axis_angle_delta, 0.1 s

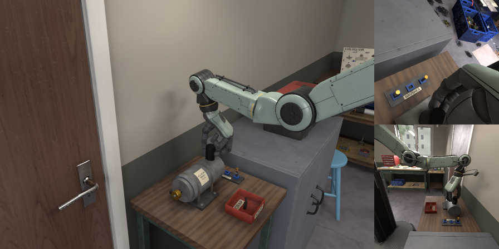R 712 83 155, 25 23 -94, -68 -66 -34, 30, tips 20 31 149, 31 79 149, 8 81 149, -13 52 68. Camera -17 660 673, 77 -49 -41, -54 -84 1

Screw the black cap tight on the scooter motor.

position: -0.1 0.1 0.1; rotation: 0.05 -0.01 -1.00 14.0; gripper: 1.6; thumb: 0.1 0.4 -0.1; index: 0.0 -0.1 0.0; middle: 0.0 -0.2 0.0; ring: 0.0 -0.1 0.0
